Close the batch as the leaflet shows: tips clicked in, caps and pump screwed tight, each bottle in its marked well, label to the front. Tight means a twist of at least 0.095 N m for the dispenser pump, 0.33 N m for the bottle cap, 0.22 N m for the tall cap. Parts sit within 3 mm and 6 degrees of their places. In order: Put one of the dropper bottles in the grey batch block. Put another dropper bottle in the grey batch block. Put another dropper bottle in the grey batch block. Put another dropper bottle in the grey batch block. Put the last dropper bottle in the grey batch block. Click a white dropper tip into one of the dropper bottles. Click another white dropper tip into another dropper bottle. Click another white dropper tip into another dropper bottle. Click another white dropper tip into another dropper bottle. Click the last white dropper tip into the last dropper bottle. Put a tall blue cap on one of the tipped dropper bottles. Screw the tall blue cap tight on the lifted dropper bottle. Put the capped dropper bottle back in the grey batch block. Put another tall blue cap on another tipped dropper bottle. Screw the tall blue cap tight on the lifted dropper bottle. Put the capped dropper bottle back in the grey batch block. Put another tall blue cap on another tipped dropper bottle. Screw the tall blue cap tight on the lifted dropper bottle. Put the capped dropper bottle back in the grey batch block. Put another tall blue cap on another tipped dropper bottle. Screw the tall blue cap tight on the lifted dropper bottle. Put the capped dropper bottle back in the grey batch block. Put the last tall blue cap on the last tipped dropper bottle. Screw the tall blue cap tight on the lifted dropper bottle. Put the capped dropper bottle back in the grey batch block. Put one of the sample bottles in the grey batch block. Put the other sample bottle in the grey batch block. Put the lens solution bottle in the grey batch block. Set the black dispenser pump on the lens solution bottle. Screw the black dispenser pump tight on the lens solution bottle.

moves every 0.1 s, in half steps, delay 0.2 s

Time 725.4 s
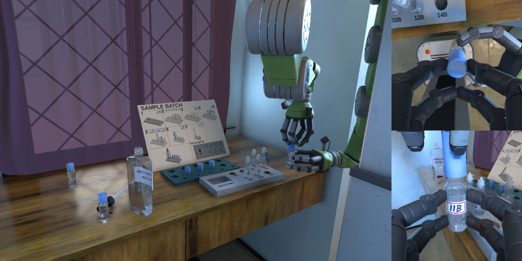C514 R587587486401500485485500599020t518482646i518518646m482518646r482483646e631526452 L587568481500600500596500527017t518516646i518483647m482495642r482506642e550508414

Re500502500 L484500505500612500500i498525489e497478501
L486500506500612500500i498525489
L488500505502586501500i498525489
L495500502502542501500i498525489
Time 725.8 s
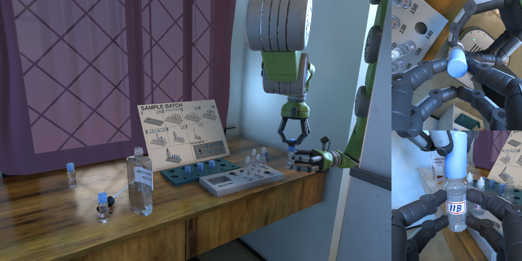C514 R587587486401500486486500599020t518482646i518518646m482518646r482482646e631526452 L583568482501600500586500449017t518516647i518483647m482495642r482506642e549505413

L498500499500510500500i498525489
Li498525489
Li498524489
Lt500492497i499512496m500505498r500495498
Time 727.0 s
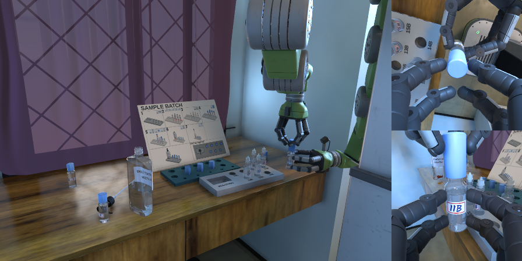C514 R587587486401500485485500599020t518482646i518518646m482518646r482483646e631526452 L582568483500600500568500427025t518520646i518480647m482491642r482510643e549503413

Lm500492502r500508502
Lm500495502
Lr500503501
L503498495500472500500
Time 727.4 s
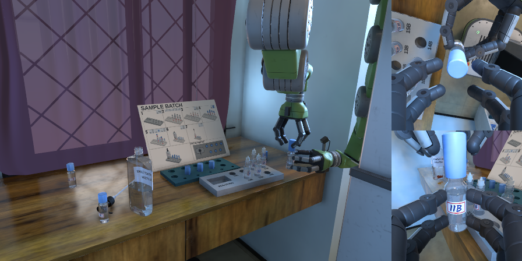C514 R587587486401500485485500599020t518482646i518518646m482518646r482483646e631526452 L582568483500600500568500427034t518525647i518475647m482477646r482523646e549503413

L509498491500428500500
Rr500522491 L515500490500398500500
L515500492500390500500
L516498495500388500500
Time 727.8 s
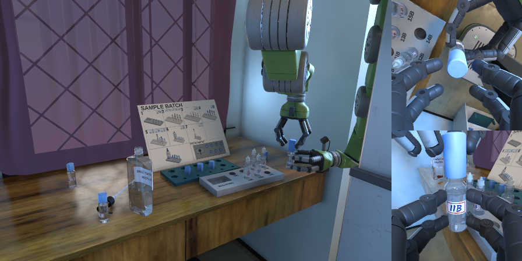C514 R587587486401500485485500599020t518482646i518518646m482518646r482483646e631526452 L583568482500600500588500453034t518525647i518475647m482475647r482525647e549504413

L517498498500386500500
L517498502500386500500
L515500506500388500500
L514500508500388500500
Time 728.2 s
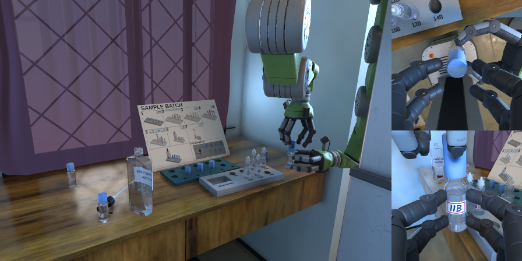C514 R587587486401500485485500599020t518482646i518518646m482518646r482483646e631526452 L587568481500600500595500532034t518525647i518475647m482475647r482525647e550507413

L512500511500388500500
L507498513500388500500
L503498515502388501500
L500500516500386500500
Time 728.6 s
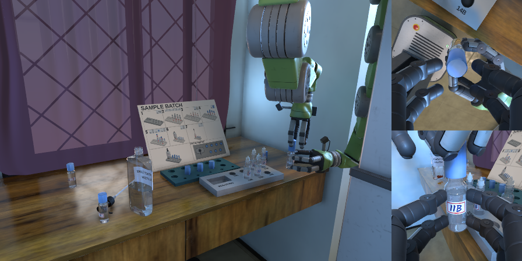C514 R587587486401500485485500599020t518482646i518518646m482518646r482483646e631526452 L590568484500600500542500591034t518525647i518475647m482475647r482525647e552510416

L498498517500388500500
L494498515500388500500
L491498513502388501500
L488500509500388500500
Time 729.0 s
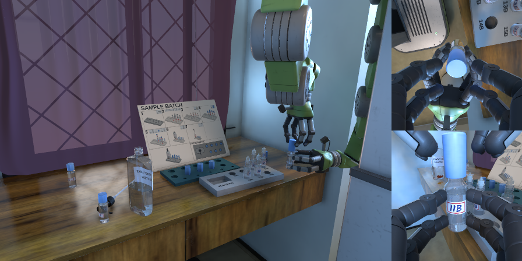C514 R587587486401500485485500599020t518482646i518518646m482518646r482483646e631526452 L590568488499600499463500593034t518525647i518475647m482475647r482525647e554512420

L485500508500388500500
L484500505500386500500
L483500502500386500500
L482498499502388501500
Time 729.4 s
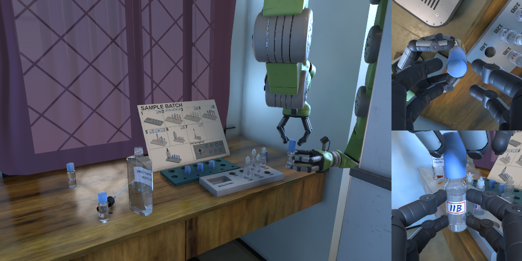C514 R587587486401500485485500599020t518482646i518518646m482518646r482483646e631526452 L587568490500600499407500537034t518525647i518475647m482475647r482525647e554515422

L480498494502388501500
L482498491500388500500
L484500487500388500500
L487500486500388500500
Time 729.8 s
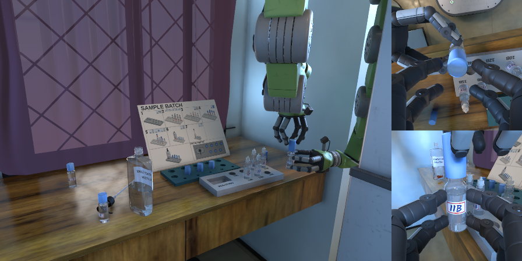C514 R587587486401500485485500599020t518482646i518518646m482518646r482483646e631526452 L584568490500600500410500457034t518525647i518475647m482475647r482525647e552517421

L489500483500388500500
L494498486500416500500
L498498492500458500500
hold
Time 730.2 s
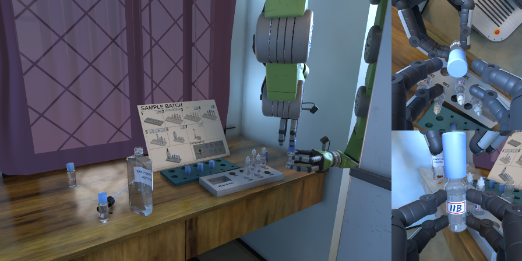C514 R587587486401500485485500599020t518482646i518518646m482518646r482483646e631526452 L581568487500600500467500406034t518525647i518475647m482475647r482525647e551520419

hold
L499500497i500501500m500501500r500499500
Rt500523489i500466481m500467481r500534482 Lt500494500i500507500m500507500r500494500
Rt500532482i500455469m500456469r500545470 L497500496502502501500t500488500i500512500m500512500r500488500
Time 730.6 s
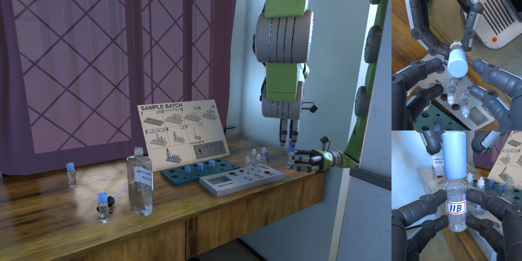C514 R587587486401500485485500599020t518482646i518518646m482518646r482483646e631526452 L581568487500600500477500403034t518525647i518475647m482475647r482525647e551521418

Rt500532481i500454468m500455469r500546469 L497500496t500491500i500509500m500509500r500491500
Rt500532481e500502500 L499500497500508500500t500491497i500514495m500514495r500486495e499492497
L503500504500544500500t500480489i500532483m500529484r500472484
L506500510500586500500t500469481i500545469m500540471r500460472
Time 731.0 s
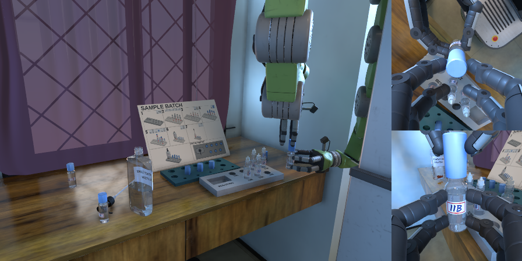C514 R587587486401500485485500599018t518483645i518517646m482517645r482483646e631526452 L581568487500600500476500403020t518517647i518482648m482485647r482515647e550521418

L509500512500608500500t500468480i500545468m500533475
L512498511500614500500t500466480i500547466m500533475r500466476
L514498508500614500500
L516498504500612500500i500548466
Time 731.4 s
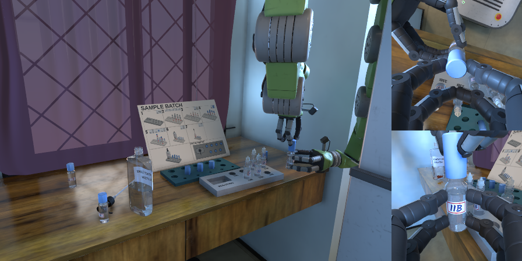C514 R587587486401500485485500599018t518484645i518517646m482517645r482484646e631526452 L582568489500600500425500434016t518515645i518483646m482495641r482505641e551518419

L516498500500612500500
L518498496501614498500
L515498492501612498500
L515498490500612500500
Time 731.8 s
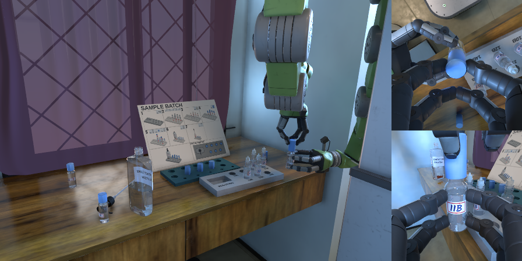C514 R587587486401500485485500599018t518483645i518517646m482517645r482484646e631526452 L586568490500600500400500510016t518515645i518483646m482495641r482505641e553516421

L514500487500612500500
Re500502500 L511498483500614500500e500482491
L508498481500612500500
L504498480500612500500
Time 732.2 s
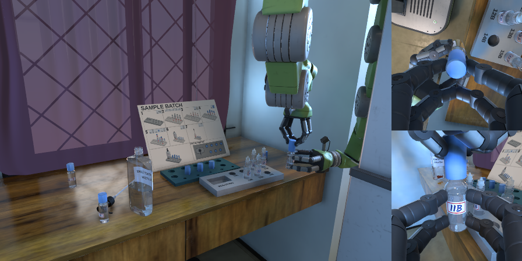C514 R587587486401500485485500599018t518483645i518517646m482517645r482484646e631526452 L589569489500600500439500579016t518515645i518483646m482495641r482505641e554514421

L500500479500612500500
L497500480500614500500
L494498481500612500500
L492498482500612500500
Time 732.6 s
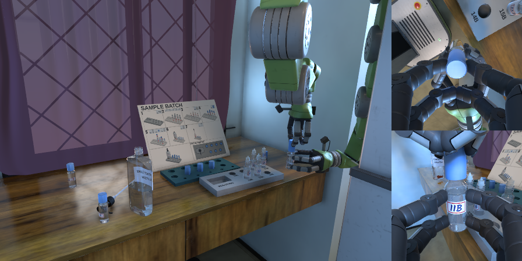C514 R587587486401500485485500599018t518483645i518517646m482517645r482484646e631527451 L590569485500600500516500599016t518515645i518483646m482495641r482505641e553511418

L488500484500612500500
L484500487500614500500
L482498491500614500500
L483498493500612500500
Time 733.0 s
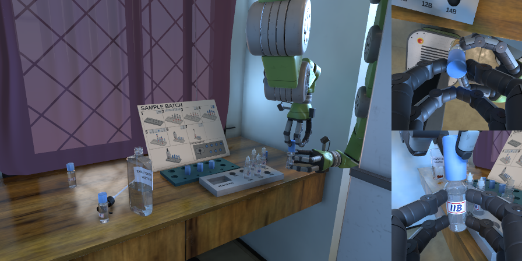C514 R587587486401500485485500599018t518483645i518517646m482517645r482484646e631527451 L588569482500600500583500556016t518515645i518483646m482495641r482505641e551509415

L481500497500612500500
L481500501500612500500
L484498505500612500500
L486500506500606500500t500474487i500539477m500527483r500474483
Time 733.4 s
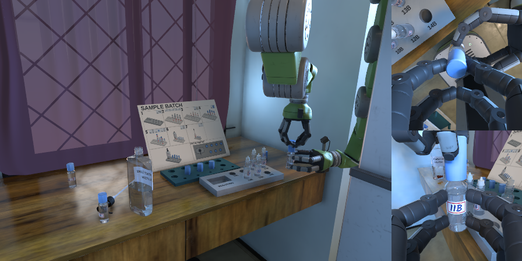C514 R587587486401500485485500599018t518484645i518517646m482517645r482484646e631527451 L584569481500600500598500479016t518515645i518483646m482495641r482505641e550507413

Re500502500 L491498504500568500500t500491497i500515495m500510496r500490496e497482501
Lt500501500i500500501m500500501r500500501
L499498497500504500500t500501500i500499500m500499500r500501500
L499500497t500501499i500498499m500499499r500501499
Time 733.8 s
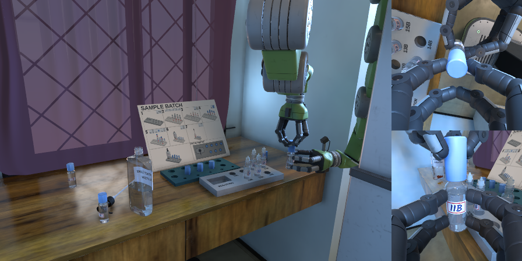C514 R587587486401500485485500599018t518484645i518517646m482517645r482484646e631527451 L582569483499600500568500427018t519516646i518483647m482494642r482505642e549504413

Lt500501499i500498499m500499499r500501499
Lt500505500i500495500m500493501r500508501
Lt500508501i500494500m500487503r500513503
Lt500506501m500486503r500514503
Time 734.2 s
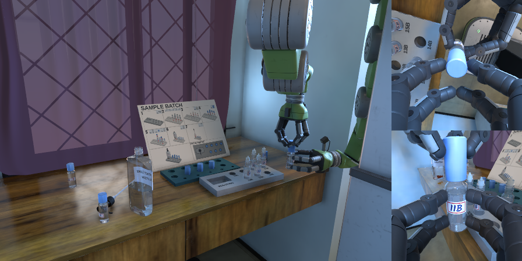C514 R587587486401500485485500599018t518484645i518517646m482517645r482484646e631527451 L582569482499600500568500427023t519519645i518480646m482492642r482507642e549503413

Lt500502501i500498500m500489503r500511503
Lm500493502r500507502
hold
L501498498501492498500
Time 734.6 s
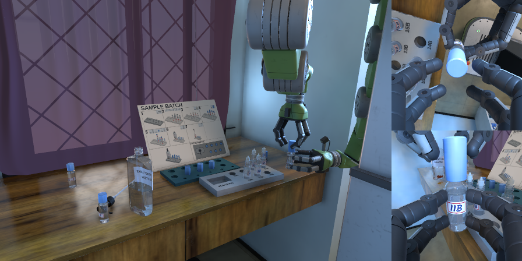C514 R587587486401500485485500599018t518484645i518517646m482517645r482484646e631527451 L582569482499600500568500427034t519525647i518475646m482478646r482522646e549503413

L506498494501456498500r500501500
L512500491500414500500t500501500m500499500r500501500
L516500491500392500500
L517500493500388500500
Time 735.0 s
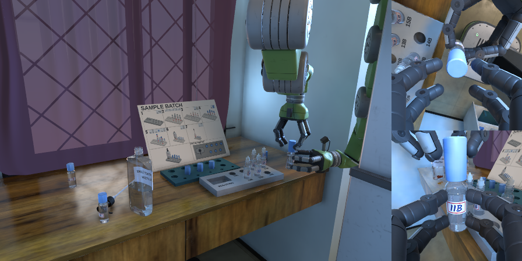C514 R587587486401500485485500599018t518484645i518517646m482517645r482484646e631527451 L583569482500600500582500443033t519524647i518475646m482476647r482524646e549504413

L517498498500388500500
L517498502500388500500
L518498505500388500500
L514500508500386500500
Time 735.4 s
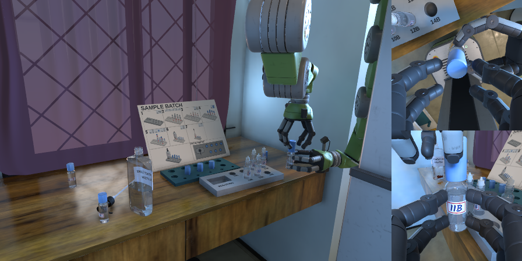C514 R587587486401500485485500599018t518484645i518517646m482517645r482484646e631527451 L586569481500600500598500519034t519525647i518475646m482475647r482525646e550507413

L512500511500386500500
L509500514500388500500
L506498514500388500500
L501498514500388500500
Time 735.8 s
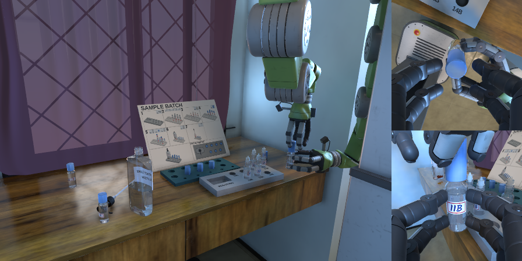C514 R587587486401500485485500599018t518484645i518517646m482517645r482484646e631527451 L590569484500600500553501585034t519525647i518475646m482475647r482525646e552510416

L499498515500388500500
L496498516500388500500
L491500513502388501500
L487500511502388501500
